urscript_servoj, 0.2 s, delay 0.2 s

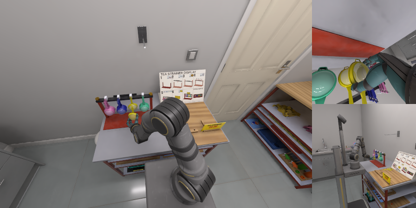R joints -33 28 8 133 22 -48 -138, 467 244 954, 100 -8 -1, 5 73 -68, 66, tips 13 3 104, 18 82 106, 4 80 105. Torso joints 582. Base. Head -8 47. Camera 18 148 1554, 68 -9 -73, -14 -99 0
servoj([-0.5815, 0.4824, 0.1418, 2.3199, 0.3849, -0.8329, -2.4065])
rq_move(47)
set_thumb([0.013, 0.003, 0.104])
set_index([0.018, 0.082, 0.106])
set_middle([0.004, 0.080, 0.105])
set_torso([0.582])
set_base([0.000, 0.000, 0.0000])
set_head([-0.1389, 0.8212])

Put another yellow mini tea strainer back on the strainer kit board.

servoj([-0.6126, 0.4602, 0.2119, 2.3784, 0.9334, -1.0228, -2.1647])
rq_move(93)
set_thumb([0.013, 0.010, 0.105])
set_index([0.018, 0.081, 0.107])
set_middle([0.004, 0.074, 0.105])
set_base([0.000, 0.000, -0.0001])
